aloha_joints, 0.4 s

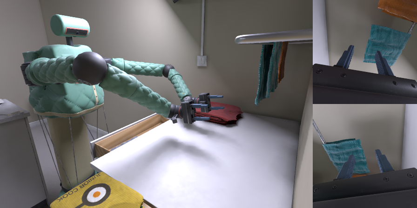R joints 97 13 -125 94 -4 -94 34, 940 37 997, 97 -17 17, 17 -3 -99, 52. L joints 80 49 -101 99 -40 -50 32, 975 234 996, 97 -18 16, -16 3 99, 53. Torso joints 650. Base. Camera 1134 -758 1285, -48 83 -29, 87 49 -4
[1.399, 0.850, -1.771, 1.735, -0.694, -0.875, 0.566, 0.48, 1.693, 0.218, -2.181, 1.641, -0.075, -1.640, 0.587, 0.47, 0.650, 0.000, 0.000, 0.000]

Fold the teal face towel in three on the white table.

[1.303, 0.692, -1.691, 1.399, -1.121, -0.978, 0.912, 0.48, 1.592, 0.135, -2.203, 1.309, -0.359, -1.625, 0.659, 0.47, 0.652, 0.000, 0.000, 0.000]
